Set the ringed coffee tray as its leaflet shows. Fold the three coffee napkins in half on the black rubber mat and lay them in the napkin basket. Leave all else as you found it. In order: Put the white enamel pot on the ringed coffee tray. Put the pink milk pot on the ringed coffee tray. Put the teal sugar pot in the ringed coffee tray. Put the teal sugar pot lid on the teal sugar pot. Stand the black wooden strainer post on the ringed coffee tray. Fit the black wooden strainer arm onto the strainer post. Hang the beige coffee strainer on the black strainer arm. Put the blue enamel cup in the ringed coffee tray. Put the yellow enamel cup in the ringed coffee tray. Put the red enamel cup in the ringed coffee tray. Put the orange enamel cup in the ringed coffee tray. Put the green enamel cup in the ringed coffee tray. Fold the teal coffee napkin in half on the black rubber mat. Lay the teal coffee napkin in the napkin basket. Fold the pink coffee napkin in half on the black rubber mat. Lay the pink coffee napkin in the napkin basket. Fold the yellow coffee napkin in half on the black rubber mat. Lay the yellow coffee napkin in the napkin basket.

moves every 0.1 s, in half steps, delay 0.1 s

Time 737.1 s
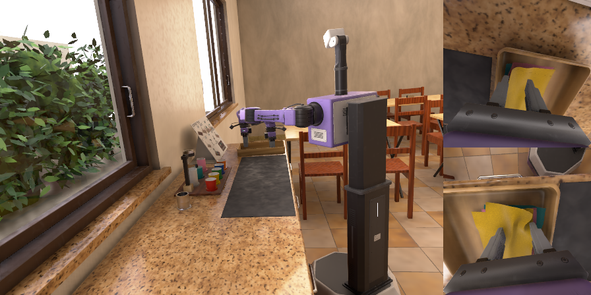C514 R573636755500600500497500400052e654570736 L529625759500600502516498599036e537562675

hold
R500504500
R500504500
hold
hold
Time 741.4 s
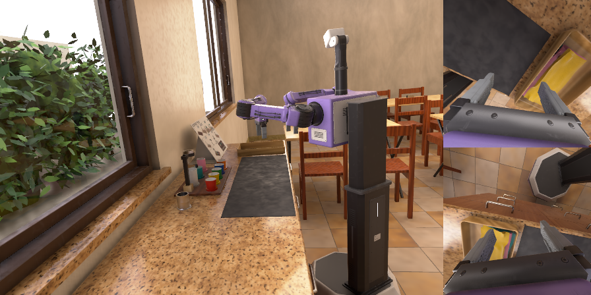C514 R608604738499600501526501403094e692550755 L555603723500600502478498597094e525548643

R543486474498490499500e531490503 L532488454497486500500
R530490481500492497500e521494503 L522492469498490499500
R519494487e513494500 L514494480498494499500
L506498490
R504500498
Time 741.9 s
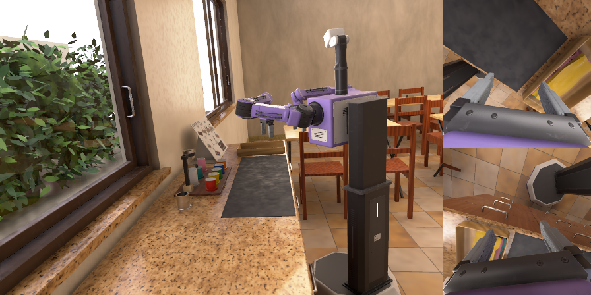C514 R616601733500600500532500405094e696548755 L561601714500600501469499595094e524547638

hold
hold
hold
L498500506500502500460
L491504513500504500460
L482510530500508500460
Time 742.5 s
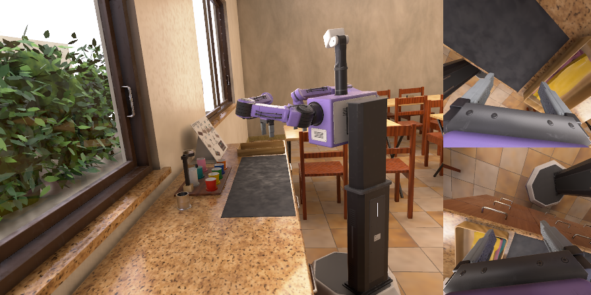C514 R616601733500600500532500405094e697548755 L561601714500600500469499595068e524547639

L472516545500512500464
L464520561500516500500
L459522570500518500500e507516551
L456524573500520500500
L455524574500522500500
